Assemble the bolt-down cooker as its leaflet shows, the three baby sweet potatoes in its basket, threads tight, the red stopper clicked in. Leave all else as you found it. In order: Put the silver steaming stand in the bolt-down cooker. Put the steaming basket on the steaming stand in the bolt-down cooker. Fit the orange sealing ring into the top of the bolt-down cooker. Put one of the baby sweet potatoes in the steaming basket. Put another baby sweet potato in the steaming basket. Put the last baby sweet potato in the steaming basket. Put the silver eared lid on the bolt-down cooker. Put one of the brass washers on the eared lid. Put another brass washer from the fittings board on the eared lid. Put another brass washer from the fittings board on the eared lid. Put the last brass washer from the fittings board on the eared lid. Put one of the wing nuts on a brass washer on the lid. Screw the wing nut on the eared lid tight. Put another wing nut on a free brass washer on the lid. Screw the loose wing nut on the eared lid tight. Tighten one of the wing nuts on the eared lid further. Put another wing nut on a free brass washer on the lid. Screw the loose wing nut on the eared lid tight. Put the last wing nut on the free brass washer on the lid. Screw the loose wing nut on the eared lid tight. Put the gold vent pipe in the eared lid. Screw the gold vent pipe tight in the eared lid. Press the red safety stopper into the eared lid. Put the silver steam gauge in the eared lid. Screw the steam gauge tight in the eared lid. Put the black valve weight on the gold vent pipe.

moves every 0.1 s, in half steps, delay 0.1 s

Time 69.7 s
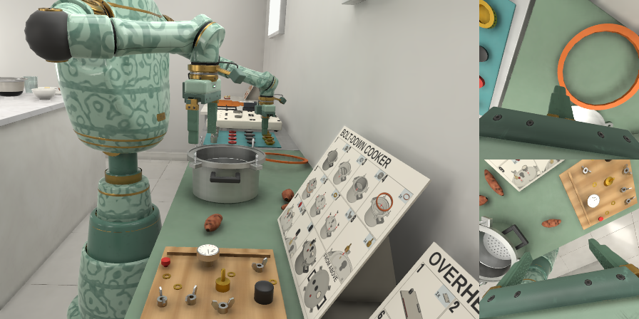C516 R478552459500600500474500404110e413500428 L529584643500600501519501402000e469514681

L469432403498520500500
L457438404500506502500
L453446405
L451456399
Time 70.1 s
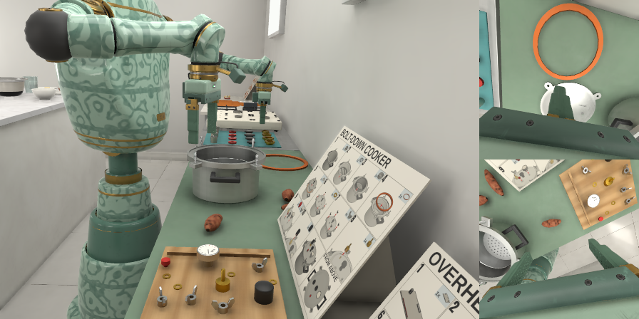C516 R478552459500600500474500403110e413500428 L523569622501600500501500400000e475513676

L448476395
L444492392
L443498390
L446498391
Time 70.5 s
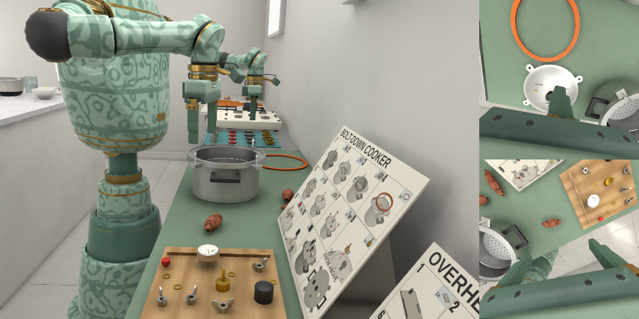C516 R478552459500600500474500403110e413500428 L511564599500600501501501400000e484515666

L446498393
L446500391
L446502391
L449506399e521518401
